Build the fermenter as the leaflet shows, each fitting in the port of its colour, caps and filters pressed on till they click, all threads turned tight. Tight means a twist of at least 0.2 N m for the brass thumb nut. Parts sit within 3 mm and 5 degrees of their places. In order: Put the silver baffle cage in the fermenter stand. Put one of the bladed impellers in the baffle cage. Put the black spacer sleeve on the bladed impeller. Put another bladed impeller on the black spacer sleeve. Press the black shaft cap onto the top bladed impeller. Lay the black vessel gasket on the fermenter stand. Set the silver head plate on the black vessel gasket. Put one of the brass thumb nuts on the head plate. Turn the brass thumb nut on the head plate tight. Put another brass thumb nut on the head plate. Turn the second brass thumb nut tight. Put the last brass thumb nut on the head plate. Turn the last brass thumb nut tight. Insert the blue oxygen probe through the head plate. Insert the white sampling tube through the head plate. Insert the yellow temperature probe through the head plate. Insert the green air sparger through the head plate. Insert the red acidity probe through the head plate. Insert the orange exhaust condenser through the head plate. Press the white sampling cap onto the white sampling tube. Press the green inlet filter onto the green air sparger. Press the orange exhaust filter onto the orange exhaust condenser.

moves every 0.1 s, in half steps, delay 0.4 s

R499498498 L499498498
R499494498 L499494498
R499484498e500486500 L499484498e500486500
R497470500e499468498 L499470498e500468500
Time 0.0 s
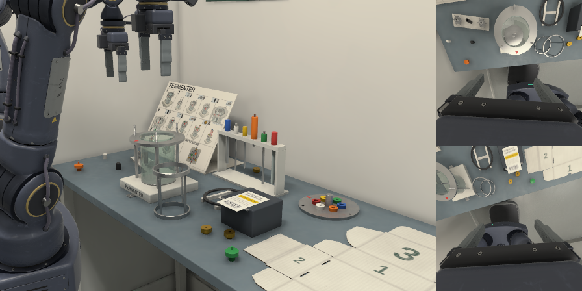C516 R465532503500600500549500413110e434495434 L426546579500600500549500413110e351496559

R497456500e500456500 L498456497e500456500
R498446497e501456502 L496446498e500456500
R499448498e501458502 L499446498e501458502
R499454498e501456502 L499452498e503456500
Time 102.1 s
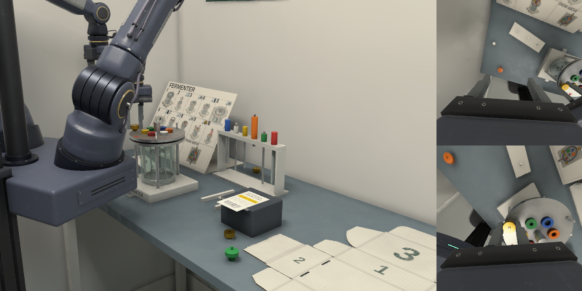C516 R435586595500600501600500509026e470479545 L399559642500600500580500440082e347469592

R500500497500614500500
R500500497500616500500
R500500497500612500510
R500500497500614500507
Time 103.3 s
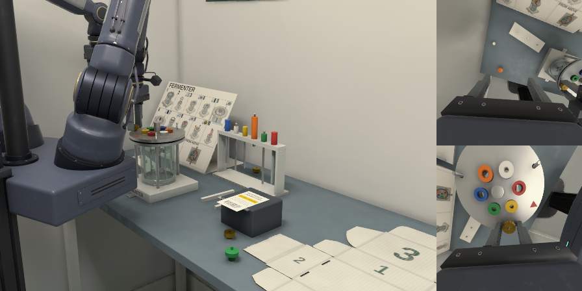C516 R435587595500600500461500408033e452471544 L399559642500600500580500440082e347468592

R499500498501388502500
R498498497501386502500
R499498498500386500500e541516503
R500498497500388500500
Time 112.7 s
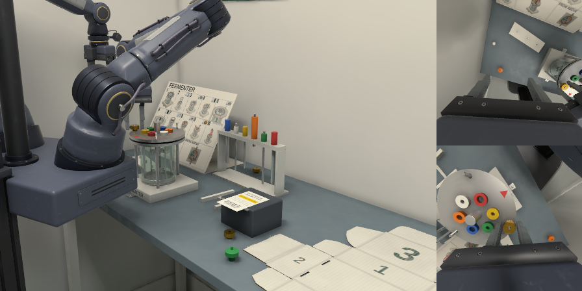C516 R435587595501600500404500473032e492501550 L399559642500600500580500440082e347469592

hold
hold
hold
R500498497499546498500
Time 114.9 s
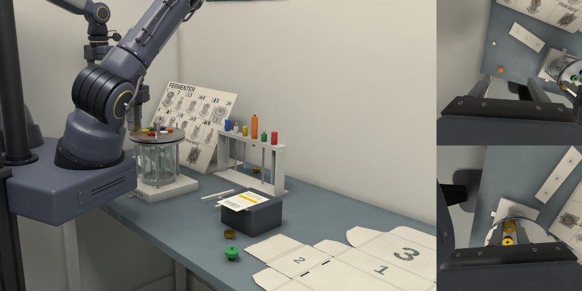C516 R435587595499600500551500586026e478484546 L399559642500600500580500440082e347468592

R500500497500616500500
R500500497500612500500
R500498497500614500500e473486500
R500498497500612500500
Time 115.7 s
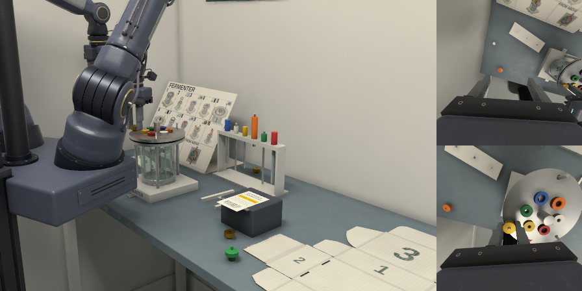C516 R435587595500600501582500443026e465476545 L399559642500600500580500440082e347469592

R500498497500606500500
R500498497500566500500
hold
R499498498500504500500
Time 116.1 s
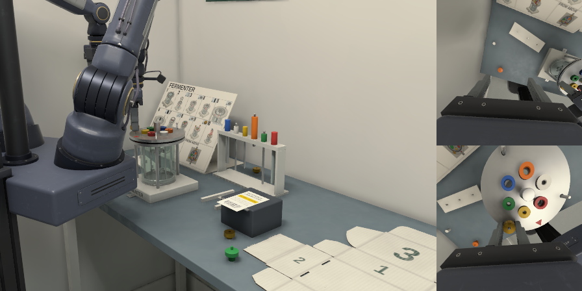C516 R435587595500600500514500401026e457473544 L399559642500600500580500440082e347468592

R499500498500492500500
R499500498500454500500e522508504
R500498497500412500500
R500498497500390500500
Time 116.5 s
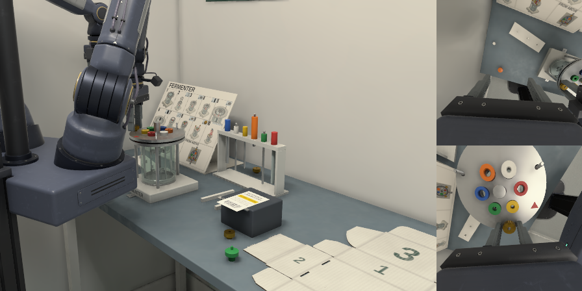C516 R435587595500600500464500407033e452471544 L399559642500600500580500440082e347468592

R499500498500388500500
R499500498500386500500
R499498498500384500500
R500498497500388500500e540520504
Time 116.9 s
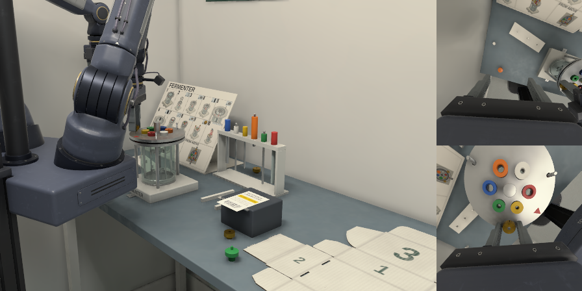C516 R435587595500600500495500400033e456472544 L399559642500600500580500440082e347468592

R500500497500386500500
R500500497500388500500
R499500498500386500500
R499498498500388500500
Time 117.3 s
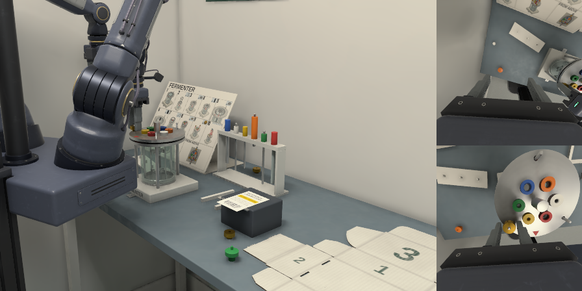C516 R435587595500600500569500428033e463475544 L399559642500600500580500440082e347468592

R499498498500386500500
R499500498500388500500
R499500498500388500500e535528507
R500500497500386500500
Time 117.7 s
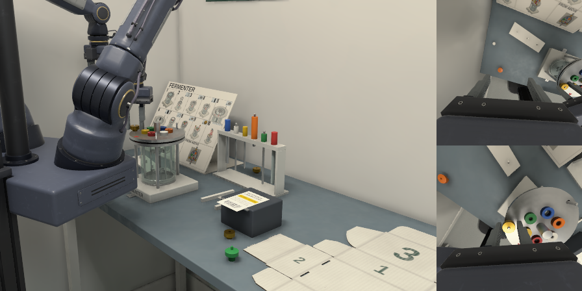C516 R435587595500600500600500502033e470479545 L399559642500600500580500440082e347468592

R500498497500388500500
R499498498500388500500
R499500498500388500500
R499500498500386500500e532532507
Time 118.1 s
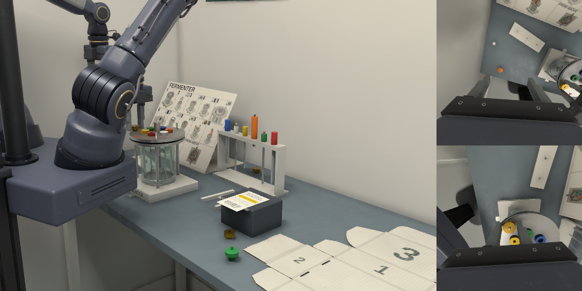C516 R435587595500600500566500575033e477483546 L399559642500600500580500440082e347468592

R500500497500386500500
R500498497500388500500
R499498498500388500500
R499500498500388500500e526534509
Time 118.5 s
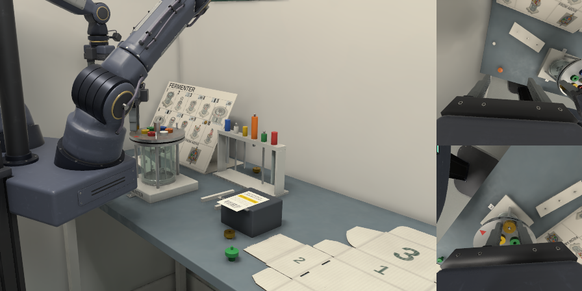C516 R435587595500600500491500600033e483489547 L399559642500600500580500440082e347469592

R500500500500386500500
R500500497500386500500
R499498498500386500467
R499498498501388502500e521536505
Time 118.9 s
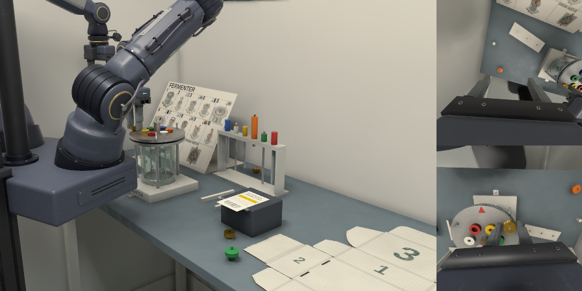C516 R435587595500600500421500561033e488495548 L399559642500600500580500440082e347469592

R499500498501396502500
R500500497500434500500
hold
hold
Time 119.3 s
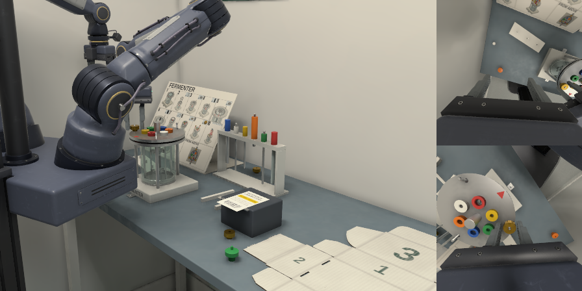C516 R435587595501600500402500483033e493501550 L399559642500600500580500440082e347468592

R499498498500500500500
hold
hold
R499498498500546500500
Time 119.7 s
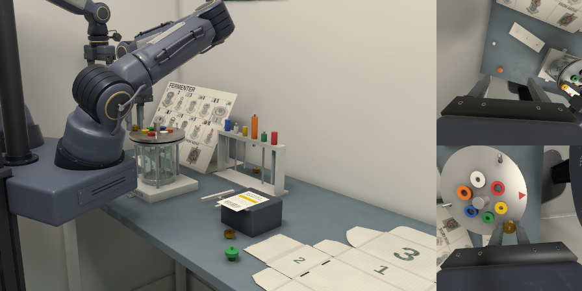C516 R435587595500600500422500437026e495506550 L399559642500600500580500440082e347468592

R499498498500592500500e488478496
R499498498500614500500
R502498499500612500500
R502498499500614500500
R502498499499614498500e480472497
R502498499499614498500
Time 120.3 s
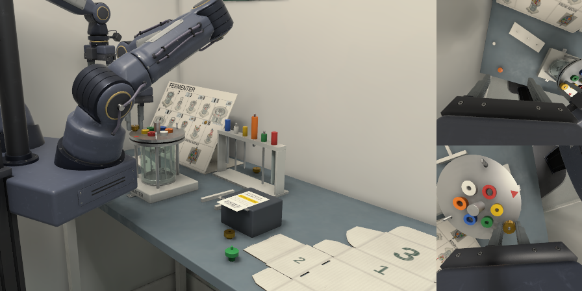C516 R435587595500600500406500465026e494503550 L399559642500600500580500440082e347468592

R502498499500614500500
R502498499500614500500
R502498499499614498500e475474496
R502498499499612498500
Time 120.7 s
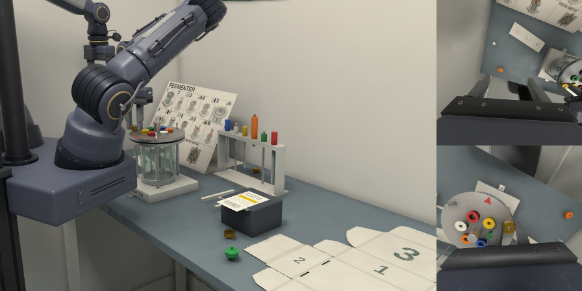C516 R435587595500600500410500544026e490497549 L399559642500600500580500440082e347468592

R502498499499614498500
R500498497499614498500
R502498496499612498500e473476497
R502498496499614498500
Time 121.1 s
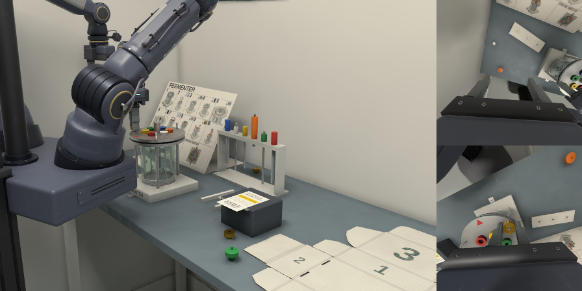C516 R435587595499600500471500596026e485491547 L399559642500600500580500440082e347468592

R502498496499614498500
R502498496499616498500
R502498496499616498500
R500498497500612500500e473484497
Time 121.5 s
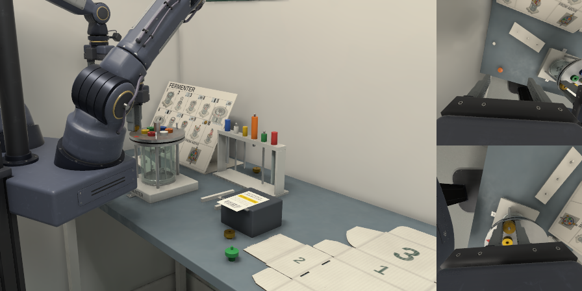C516 R435587595499600500550500587026e479485546 L399559642500600500580500440082e347468592

R500498497500612500500
R500498497500614500500
R500498497500614500500
R500498497500612500500
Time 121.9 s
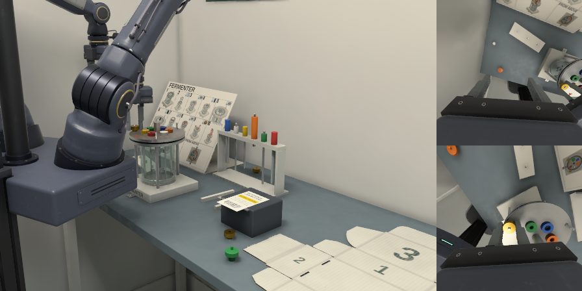C516 R435587595500600500598500521026e472480545 L399559642500600500580500440082e347468592

R500498497500614500500
R500498497500612500500
R500498497500614500500e471490501
R500498497500614500500
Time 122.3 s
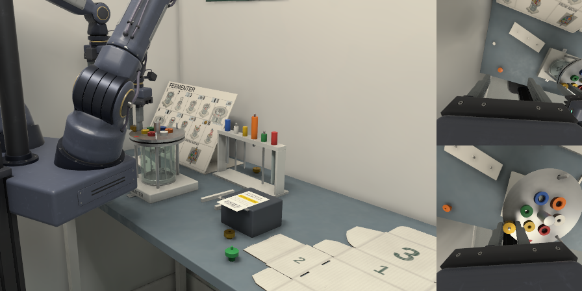C516 R435587595500600501582500443026e465476545 L399559642500600500580500440082e347468592

R500498497500606500500
R499498498500570500500
R499498498
R500498497500496500500
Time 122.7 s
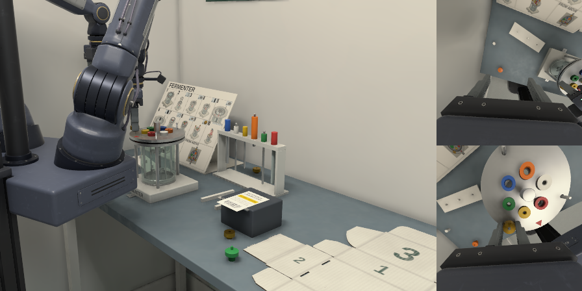C516 R435587595500600500515500401026e458473544 L399559642500600500580500440082e347468592

hold
hold
hold
hold
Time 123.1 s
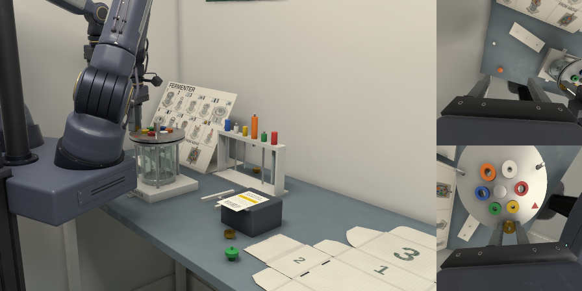C516 R435587595500600500465500406025e454472544 L399559642500600500580500440082e347468592

R500498497500506500500
R500498497500516500500
R499498498500522500500
R499498498500522500500
R499498498500516500500
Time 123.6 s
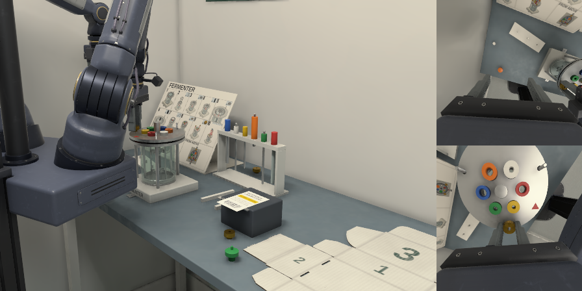C516 R435587595500600500468500405025e454472544 L399559642500600500580500440082e347468592

hold
hold
R500498497500502500510
R500498497500502500507
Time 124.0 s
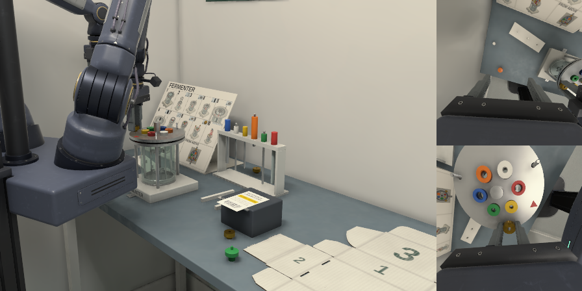C516 R435587595500600500457500410025e453471544 L399559642500600500580500440082e347468592

hold
hold
hold
R499500498
R499496498
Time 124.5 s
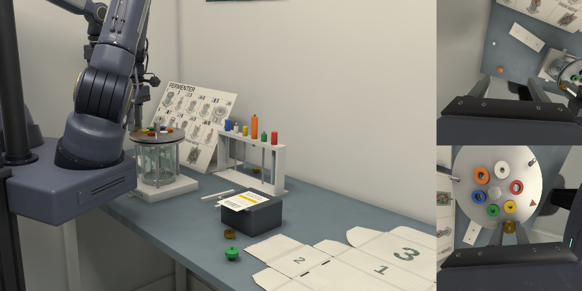C516 R435587595500600500454500411025e452471544 L399559642500600500580500440082e347468592

R499474498
R502450496500496500500
R510438486502488499500
R519440472502478499503
R536458447498474497500
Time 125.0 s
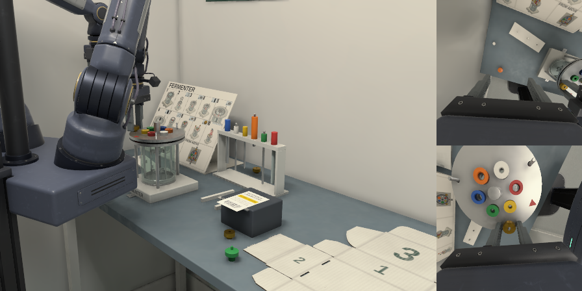C516 R435587595500600500454500411032e452471544 L399559642500600500580500440082e347468592

R553478426497472495500
R562496414498472494500
R564504410498472494500
R564512410497474492500
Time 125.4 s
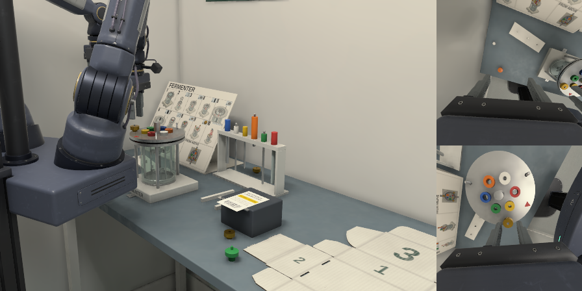C516 R437576592501600501461501408032e455467534 L399559642500600500580500440082e347468592

R562518414500474493500
R560526416500472493500
R560532416501470492500
R561538417501470492500
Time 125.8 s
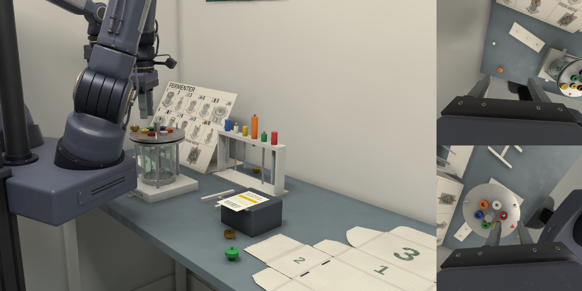C516 R449574575505600500481500402035e459465517 L399559642500600500580500440082e347468592

R560542418501472492500
R558544422501472492500
R556546423503472493500
R556546423501474494500
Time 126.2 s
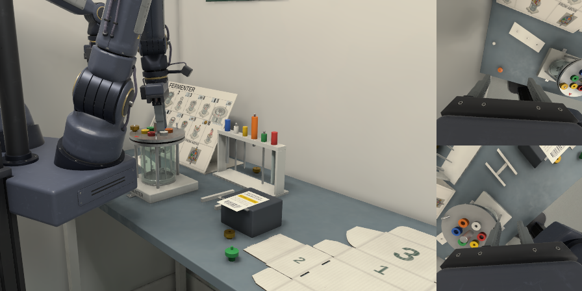C516 R462579558510600501501501400035e461465502 L399559642500600500580500440082e347468592

R556544423500474493500
R551540430501476492500
R545534439503478493500
R539528448501482494500
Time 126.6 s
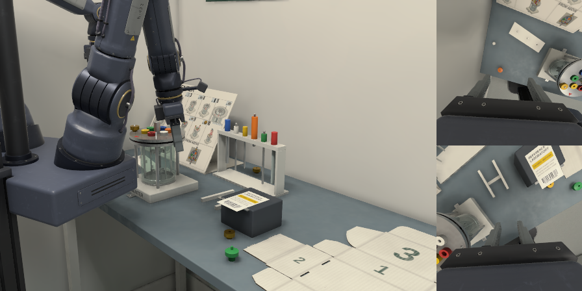C516 R475589541514599506522503403035e461465495 L399559642500600500580500440082e347468592

R530522456499486496500
R521514468499490496500e523510501
R517512476499492496500e523512484
R515514477500492497500e525514477
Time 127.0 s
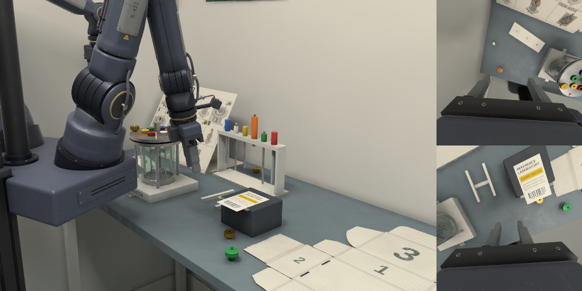C516 R485598527517598510539503408035e464466499 L399559642500600500580500440082e347468592

R515514477500492497500e523514474
R517512476500492497500e521514471
R519514472500490497500e523516467
R520518469500488497500
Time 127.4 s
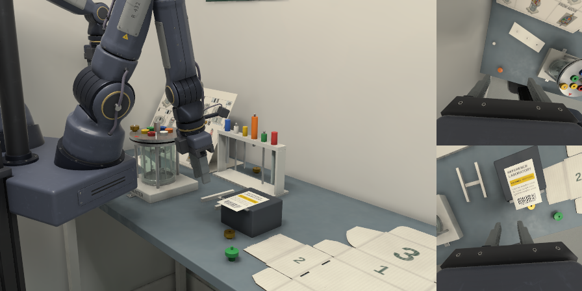C516 R490601520518598511547501412035e469468500 L399559642500600500580500440082e347468592

R522520465500488497500
R525520463502488496500
R525522463502488496500
R522532465500486497500
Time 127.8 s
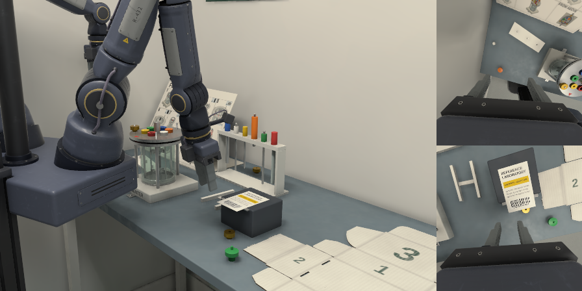C516 R494605515519597513552501415035e473471494 L399559642500600500580500440082e347468592

R520542469500482497500
R514544478500484497500
R507540485500488497500
R501528494500492500500
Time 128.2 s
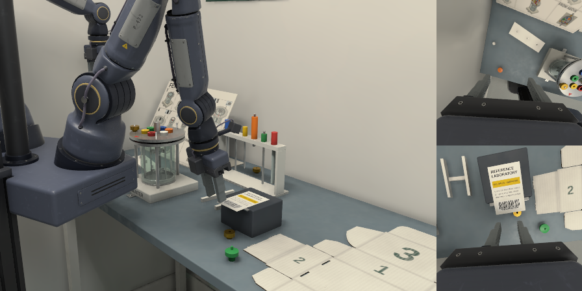C516 R499609508519597515560501420035e478476483 L399559641500600500580500440082e347468592

R498516497500496500500
R497506500
hold
hold
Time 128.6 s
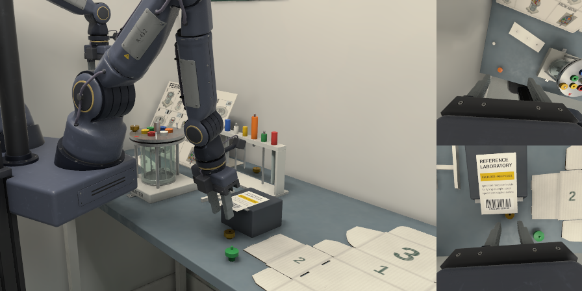C516 R503618503519596518569500427035e485486473 L400559641500600500580500440082e347468592

Re499502496
R500498500
hold
hold
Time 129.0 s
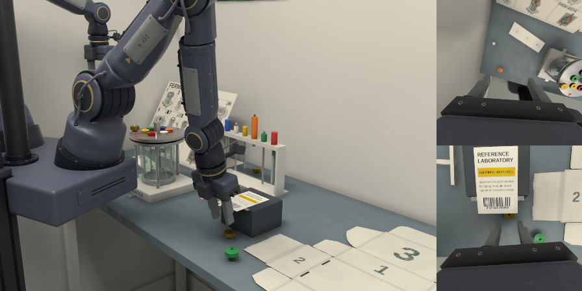C516 R503621503519597518570500429035e487489471 L399559642500600500580500440082e347468592

hold
R505520507e517526490
R511542512e536552482
R515550514e541564478
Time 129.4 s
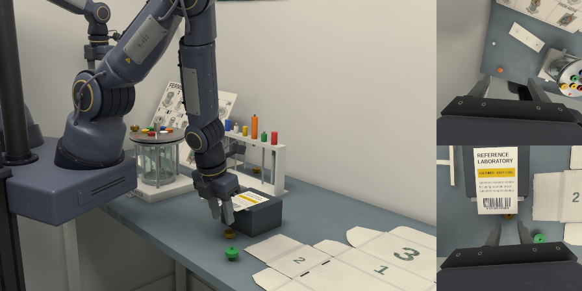C516 R503621503519597518570500429035e487489471 L399559642500600500580500440082e347468592

R514542512e532554480
R509530509e521542485
R503516505e510524490
R501506502e504512495
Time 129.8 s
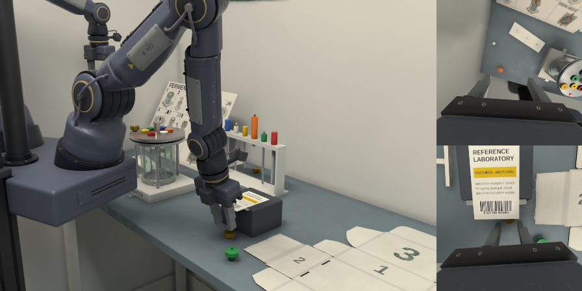C516 R505626505518597518570500428035e490494469 L399559642500600500580500440082e347469592

Re500504497
hold
R497498500500500500465
hold
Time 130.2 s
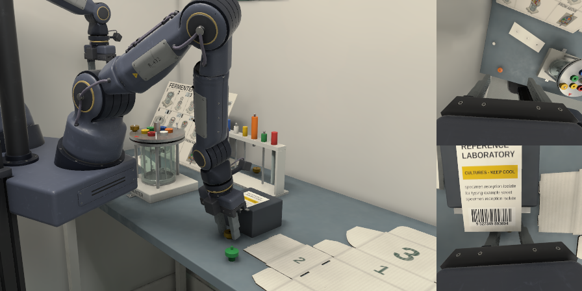C516 R507632507519597518570500429035e495503465 L400559642500600500580500440082e347468592

hold
R499498498
hold
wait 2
Re493508480
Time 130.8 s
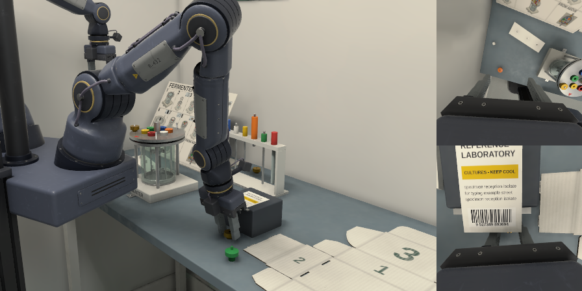C516 R507632507518597518570500428033e495504465 L400559642500600500580500440082e347469592

Re486516463
Re480522455
Re477528450
Re473534445
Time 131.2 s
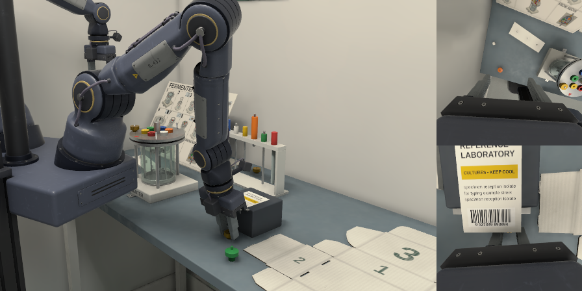C516 R507632507518597518570500429025e495504465 L400559642500600500580500440082e347469592

Re470542440
Re463550438
R495492496e461540445
R489470491e463490475
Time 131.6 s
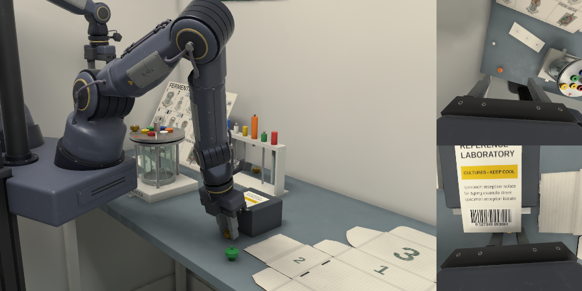C516 R507632507518597518570500428025e492508457 L399559642500600500580500440082e347469592

R482444486500498500500e469424515
R476422483500494500500e464374553
R474412484500490500500
R477426495500486500500
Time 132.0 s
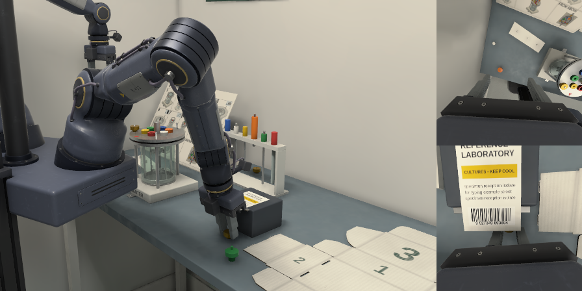C516 R506631506518597518570500428025e485517445 L400559641500600500580500440082e347469592

R484442509500482500500
R485452520500478500500
R475452537502472499500
R464452550502466499500e463472509
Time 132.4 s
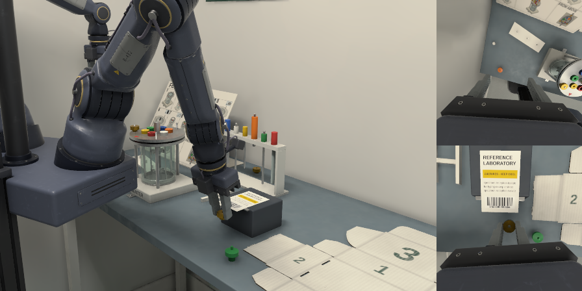C516 R502615503517597519573500432025e477495453 L399559641500600500580500440082e347469592

R463462548500470500500e474472526
R469470539501476502500e483470542
R475474535501482502500e482468554
R476476532500482500500e481466563
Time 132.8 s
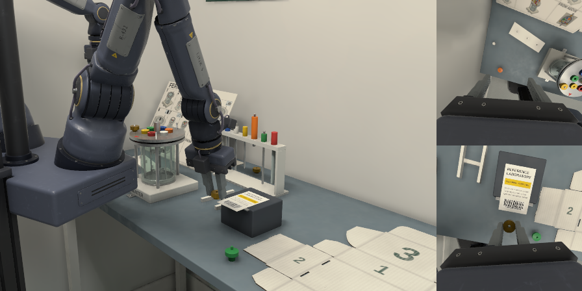C516 R498605509514597522584500446025e470480466 L400559642500600500580500440082e347469592

R476478529500484500500e480468568
R480480527503486500500e479470567
R480480524503486500500e476472573
R480482524500486500500e472476578
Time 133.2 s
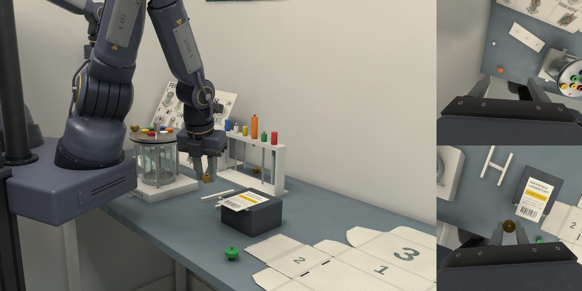C516 R492599517510597523592500461025e465473475 L399559642500600500580500440082e347468592

R483482524500486500500e469480574
R479476532503482500500e457484570
R466462549503474500500e430482571
R455452564502466499500
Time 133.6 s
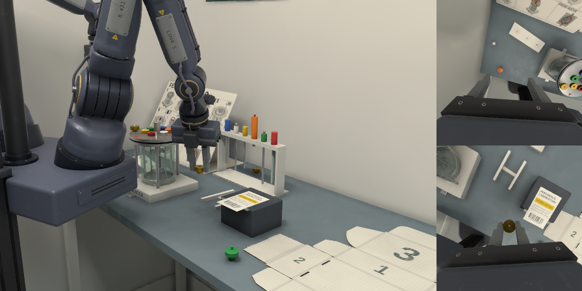C516 R488595523507597524596500471025e460466490 L399559642500600500580500440082e347468592

R450450567502462499500
R451452566500460500500
R454458562501460502500e423502520
R454464562501462502500e444504508
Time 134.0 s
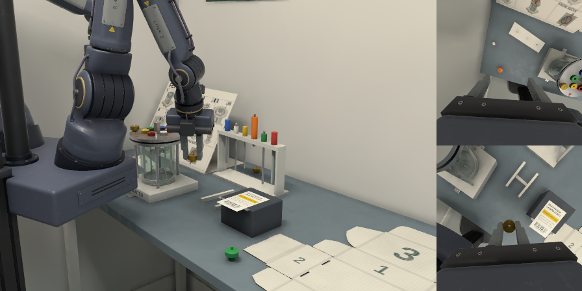C516 R482589532503597525599500487025e450462506 L399559642500600500580500440082e347469592

R451468569501464502500e457504501
R446472575500464500500e468502500
R443482579501464502500e487502506
R443490579501462502500e503502515
